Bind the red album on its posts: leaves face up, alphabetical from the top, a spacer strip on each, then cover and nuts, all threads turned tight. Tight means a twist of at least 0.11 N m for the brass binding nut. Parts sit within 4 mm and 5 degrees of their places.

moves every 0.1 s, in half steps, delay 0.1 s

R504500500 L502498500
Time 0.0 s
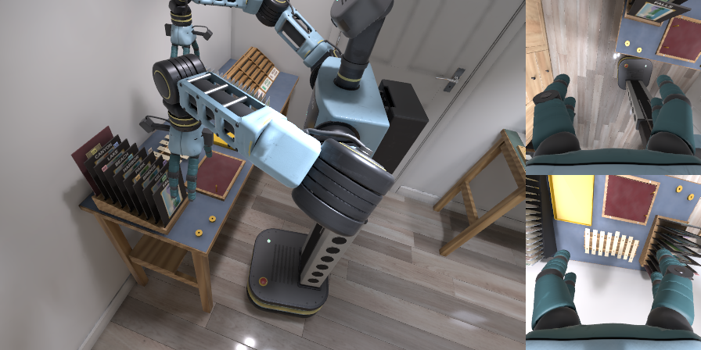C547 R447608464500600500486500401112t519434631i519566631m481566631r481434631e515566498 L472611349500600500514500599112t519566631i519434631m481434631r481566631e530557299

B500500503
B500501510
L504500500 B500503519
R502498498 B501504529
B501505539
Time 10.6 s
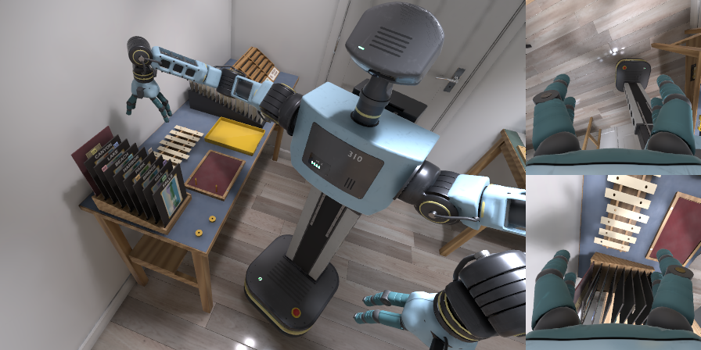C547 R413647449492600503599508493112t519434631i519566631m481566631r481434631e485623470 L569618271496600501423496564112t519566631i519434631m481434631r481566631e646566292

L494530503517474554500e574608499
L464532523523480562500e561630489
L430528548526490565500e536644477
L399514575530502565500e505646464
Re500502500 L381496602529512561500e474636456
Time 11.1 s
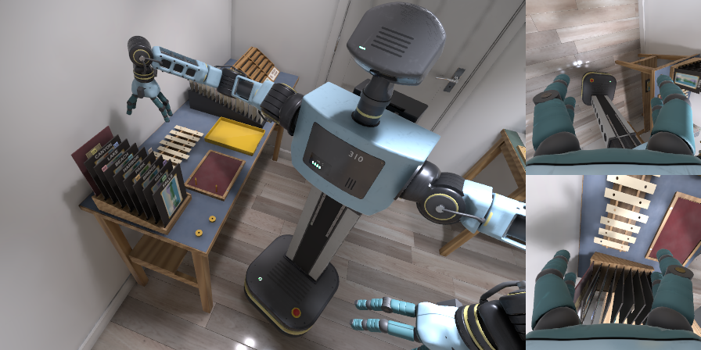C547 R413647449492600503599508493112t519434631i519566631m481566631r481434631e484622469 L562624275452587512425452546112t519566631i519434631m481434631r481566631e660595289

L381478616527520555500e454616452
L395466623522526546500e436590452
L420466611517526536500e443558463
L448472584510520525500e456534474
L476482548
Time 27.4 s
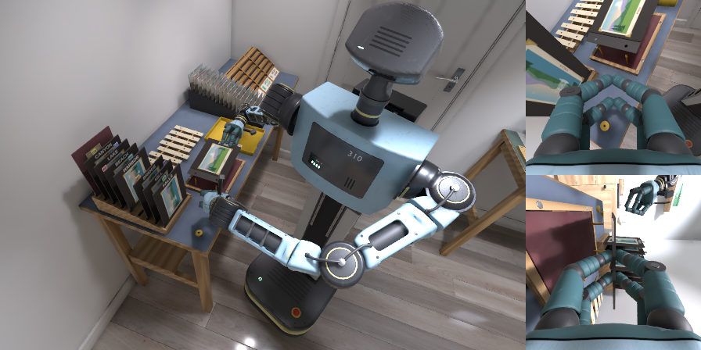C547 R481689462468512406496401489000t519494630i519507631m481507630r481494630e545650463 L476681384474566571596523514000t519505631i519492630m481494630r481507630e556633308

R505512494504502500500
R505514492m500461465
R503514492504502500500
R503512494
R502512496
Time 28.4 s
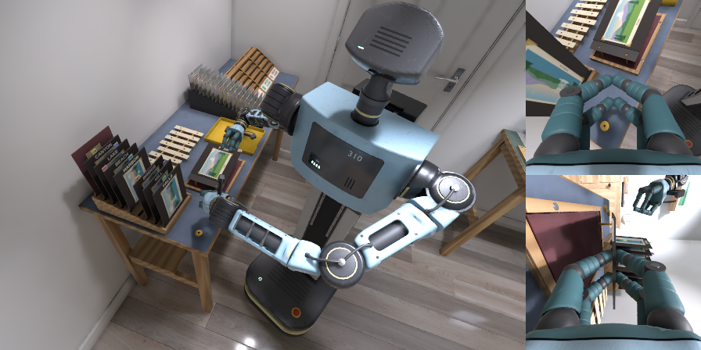C547 R481695461467514407496401486000t519494630i519507631m481507630r481494630e545652462 L476681384474566571596523514000t519505631i519492630m481494630r481507630e556633308

Li500504498
hold
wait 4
R502502498506500499500t500521488i500465474m500465472r500534473
R502508498512500495500t500515492i500472482m500472480r500528481
R502516496523500492500t500510496i500480489m500479487r500520488
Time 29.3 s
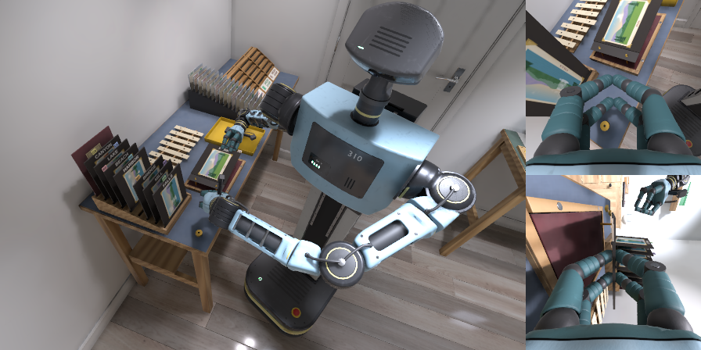C547 R481696461467516407496401485000t519494630i519507631m481507630r481494630e544652462 L476681384474566571596523514000t519505631i519492630m481494630r481507630e556633308

R500524496533500489500t500506498i500485493m500484491r500515492
R500528496539500487500t500505499i500488495m500487493r500511495e528488498
R500530498541500486500t500504499i500491496m500490495r500509496e528486496
R500528498541500486500t500504499i500493497m500493496r500508496e528484498
R500524498541500486500t500504499i500494498m500495498r500508497e526484498
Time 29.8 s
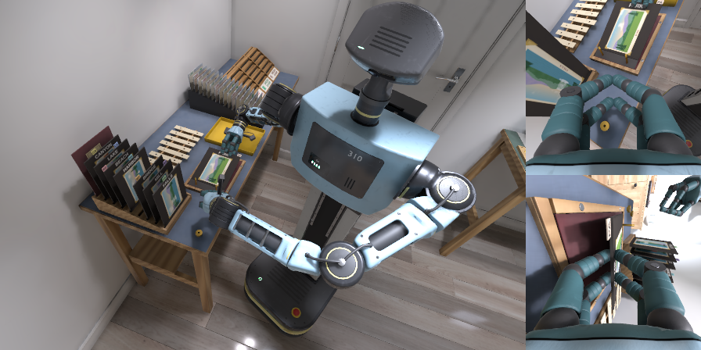C547 R481702460470539413488408463000t519492631i519508631m481507630r481492631e550649462 L476681384474566571596523514000t519505631i519492630m481494630r481507630e556633308

R500518496533500489500t500504498i500496498m500497498r500507496e522490496
R502512496525500492500t500504498i500497499m500497499r500507497e515498493
Rt500504498m500498499r500507497 Lt500499499
Rr500507497
Ri500498499
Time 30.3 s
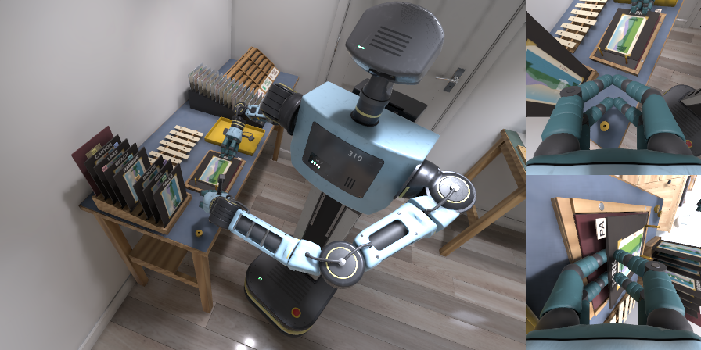C547 R481706461474560424481420444001t519490632i519508631m481508630r481490632e554647461 L476681384474566571596523514000t519505631i519492630m481494630r481507630e556633308

R500500498t500504498i500498500m500499500r500507497
Lt500498499
hold
R502498500504500500500t500502499i500499500m500499500r500503499
R506496505506500499500t500500501i500500499m500499500r500501500e502502496
R507490517514498497500t500498500i500502500m500502500r500498500e502502496
R507484531520494496500t500496500i500504500m500504500r500496500e502496502
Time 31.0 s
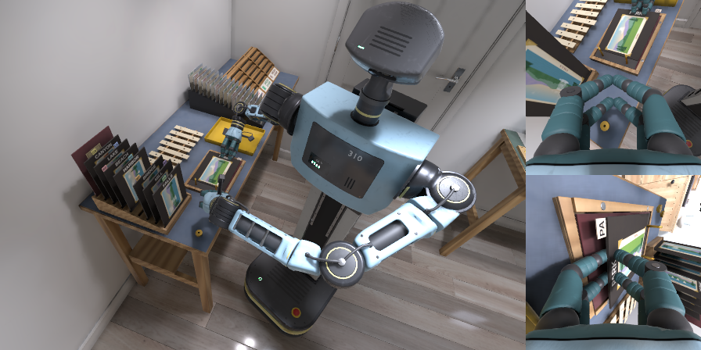C547 R481706461475561425481421442003t519489632i519508631m481508630r481489632e554647460 L476681384474566571596523514000t519505630i519492630m481494630r481507630e556633308

R502476544530482501500t500490499i500511500m500512500r500490499e492488517
R489470553536464507500t500489499i500513500m500513501r500488498e474492526
R475464558541446516500t500493499i500509500m500509501r500492499e457486536
R461460559542432522500r500497499e444476547
R451460558542422526500e439466553
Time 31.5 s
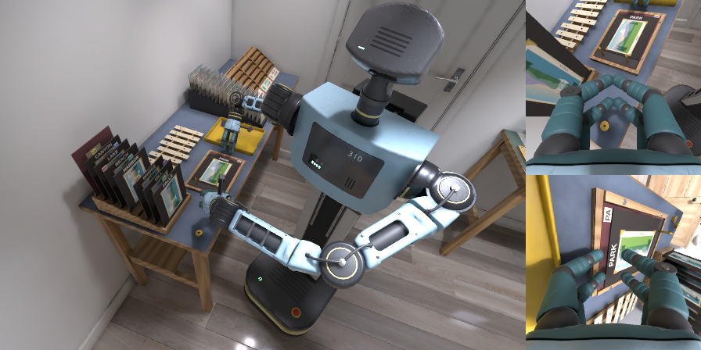C547 R480702470485576436495435424025t519478631i519520631m481520631r481479631e551646464 L476681384474566571596523514000t519506630i519492630m481494630r481507630e556633308

R447464552540416530500
R444468547537412531500e434478538
R440470543535410531500e433486528
R438472541533410531500e436484524
R436474541531408531500e440490515
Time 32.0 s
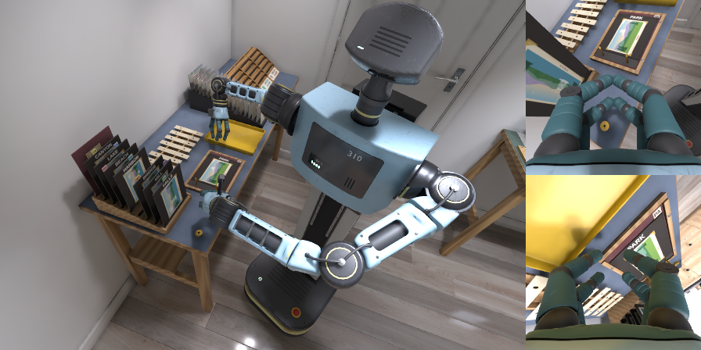C547 R469695482501590457555464425026t519478631i519521631m481521631r481478631e538640473 L476681384474566571596523514000t519506630i519492630m481494630r481507630e557633308

R438480541529406531500e445488513 Li500503499
R440486539526404528500e443494507
R443492537522404524500e441496505
R443500533516402520500e437490507
R443506531515400515500e435486506
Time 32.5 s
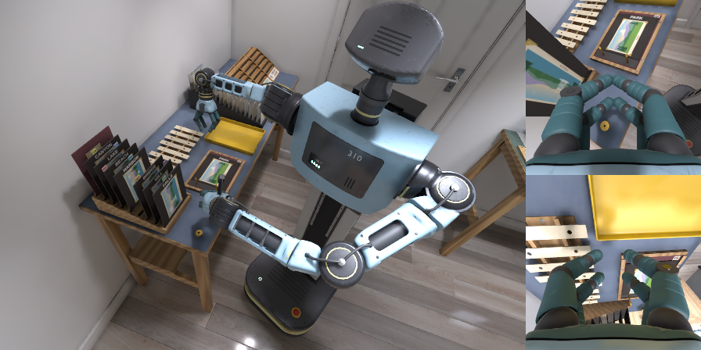C547 R454691492504598479598493484026t519478631i519521631m481521631r481479631e523637476 L476681384474566571596523514000t519505630i519492630m481494630r481507630e557633308

R445508533513398513500e434490500
R445510533511396513500e436488496
R445510531511396513500e438490493
R445510531511396513500e443490491
R447510531511398513500e447488491
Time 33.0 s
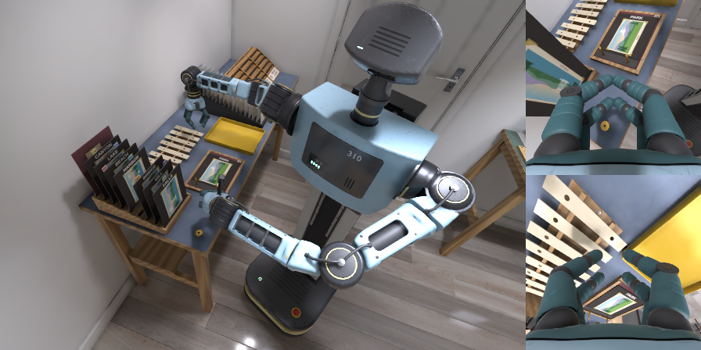C547 R443693499506599490587500550026t519478631i519521631m481521631r481479631e511635476 L476681384474566571596523514000t519505630i519492630m481494630r481507630e557633307

R451512530511406513500e453488492
R460518527509420511500
R472520520507442509500
R485520511503466506500
R495514506
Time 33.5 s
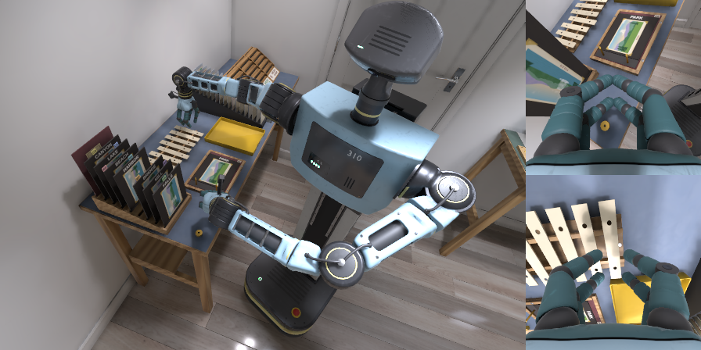C547 R432696505502600499538500592026t519478631i519521631m481521631r481479631e502632475 L476681384474566571596523514000t519505630i519492630m481494630r481507630e557633307

hold
hold
hold
R504504498t500501500m500499500
R502510498500498500500t500504499i500495499m500494499r500506499
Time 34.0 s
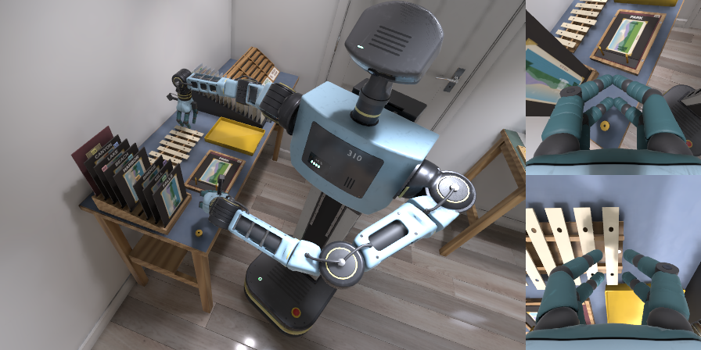C547 R431698506500600500532500595026t519478631i519521631m481521631r481479631e501632474 L476681384474566571596523514000t519505630i519492630m481494630r481507630e557633307

R502520498t500501500i500501500m500499500r500500501 Li500504499
R500526500i500500501m500501500r500501500
R500532500i500501501
R502532500r500499500
R502528498
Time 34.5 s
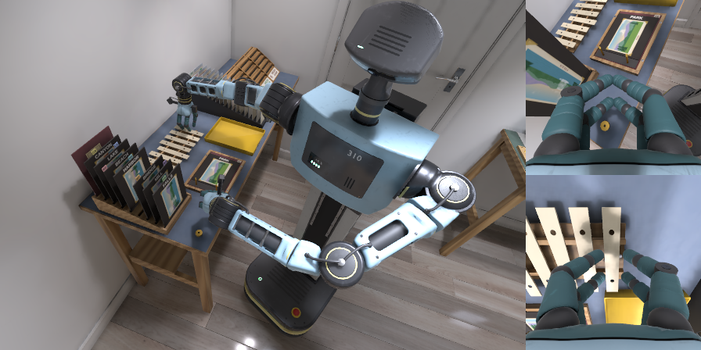C547 R431704506500600500531500595024t519480631i519520631m481520631r481480631e499633473 L476681384474566571596523514000t519506630i519493631m481494630r481507630e557633307

R502520498500498500500
hold
hold
hold
R504498500
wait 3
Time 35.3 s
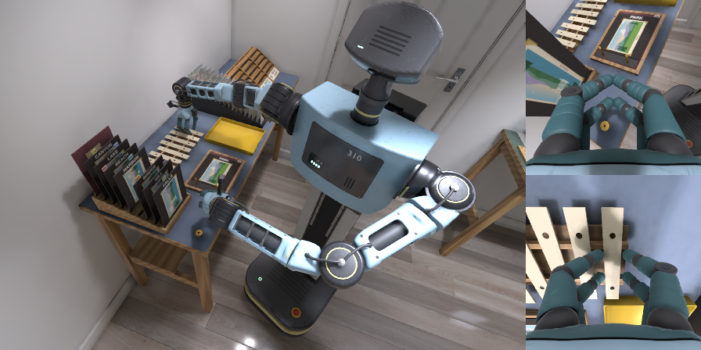C547 R431707506500600500530500595024t519480631i519520631m481520631r481480631e498634472 L476681384474566571596523514000t519506630i519493631m481494630r481507630e557633307

Rt500505500i500494500m500496500r500505500
hold
Rt500505500i500494500m500496500r500505500
Rt500500499i500499499m500496500r500505500
Rt500502499i500496498m500498499r500502499
Rt500505499i500491497m500494498r500507498
Rt500506498i500489496m500492497r500508496
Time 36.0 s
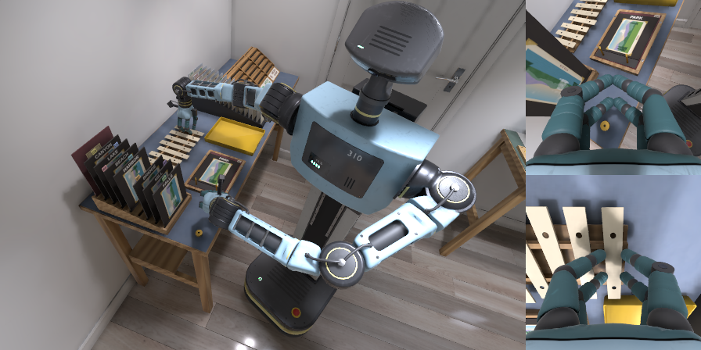C547 R431707506500600500531500595018t519483631i519518632m481517631r481484631e498634472 L476681384474566571596523514000t519506630i519493631m481494630r481507630e557633307

Ri500491497r500508497 Li500503498
R504500500t500504499i500492498m500494498r500507498
R502494500t500504499i500493498m500495498r500506498
R504486498i500492497m500493498r500507497
R507468495t500505498i500490496m500492497r500509496
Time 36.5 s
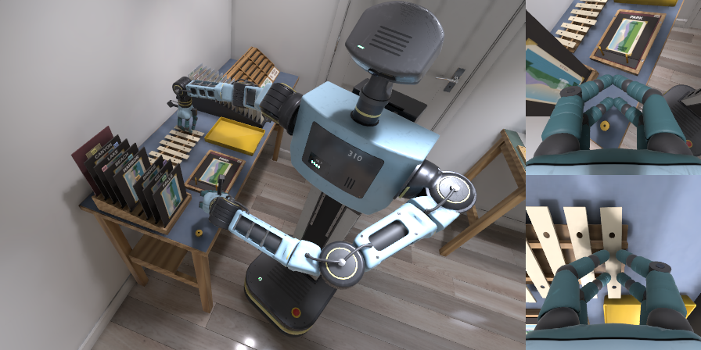C547 R431707506500600500530500595007t519488630i519511630m481512629r481489630e498634472 L476681384474566571596523514000t519506630i519492630m481494630r481507630e557633308

R509454485
R524452456e551506517
R537458425e570532506
R552468392e584546499
R562476369e587544492
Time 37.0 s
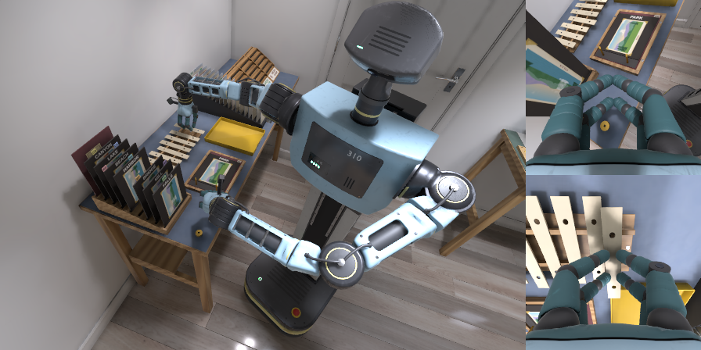C547 R434699500500600500530500595007t519488630i519511630m481512629r481489630e506635475 L476681384474566571596523514000t519506630i519492630m481494630r481507630e557633307

R567482355500502500500e581536489
R569484350e571530486
R570486348e560528485
R570486348e550526482
R570486348e538524481
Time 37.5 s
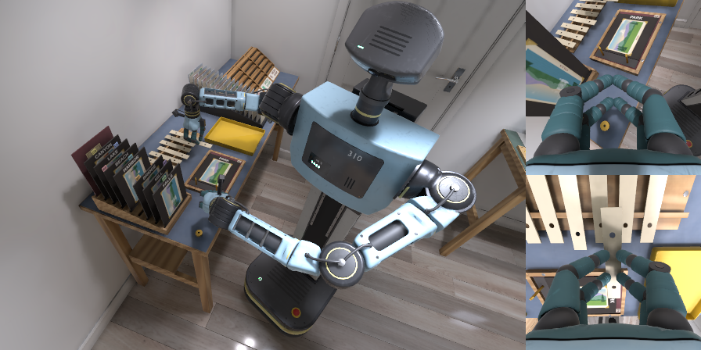C547 R447695470499600502531498595007t519488630i519511630m481512629r481489630e524643473 L476681384474566571596523514000t519506630i519492630m481494630r481507630e557633308

R570484348e527518484
R567486351e513510491
R565488359
R555496382
R542504407
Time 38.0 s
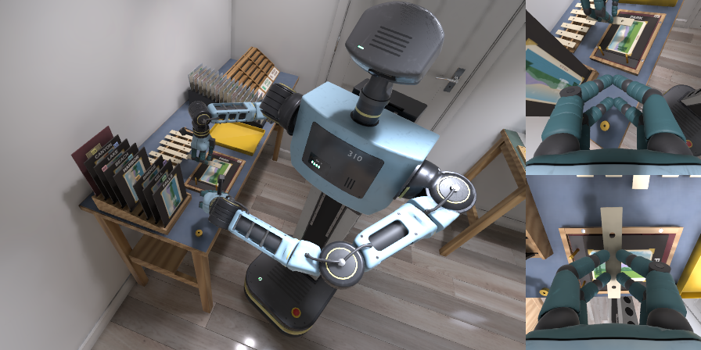C547 R461692438499600502531498595007t519488630i519511630m481512629r481489630e530646470 L476681384474566571596523514000t519506630i519492630m481494630r481507630e556633308

R527514440
R517518467
R509518485
R505512494
hold
